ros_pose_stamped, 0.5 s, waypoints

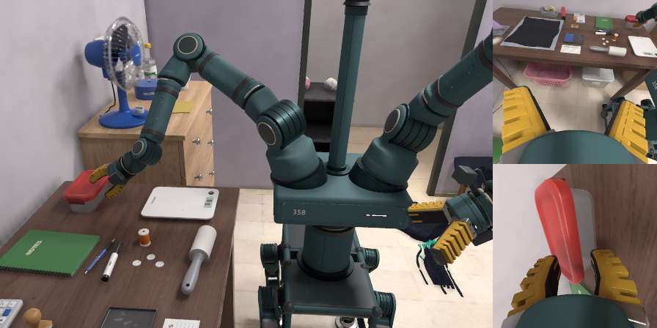R 90 -722 72, 0 -79 -62, 0 62 -79, 44. L 527 60 263, 5 -84 -54, -100 0 -8, 87. Camera 1094 -214 691, -88 -5 -46, -6 100 1
right_pose: {position: {x: 0.0900, y: -0.7222, z: 0.0720}, orientation: {x: -0.001, y: 0.899, z: -0.438, w: 0.001}}
right_gripper: {position: 0.0436}
left_pose: {position: {x: 0.5269, y: 0.0604, z: 0.2635}, orientation: {x: 0.607, y: -0.634, z: 0.364, w: 0.311}}
left_gripper: {position: 0.0870}

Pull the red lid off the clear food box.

right_pose: {position: {x: 0.0902, y: -0.7349, z: 0.0603}, orientation: {x: -0.001, y: 0.899, z: -0.438, w: 0.001}}
right_gripper: {position: 0.0420}
left_pose: {position: {x: 0.5270, y: 0.0606, z: 0.2634}, orientation: {x: 0.607, y: -0.634, z: 0.365, w: 0.311}}
